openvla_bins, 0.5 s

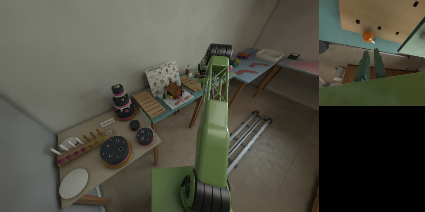R 494 -209 1223, 22 76 62, 40 -65 65, 13. Base. Camera 1633, 0 -70 -71

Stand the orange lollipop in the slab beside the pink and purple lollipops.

123 136 123 114 183 152 32 128 128 128
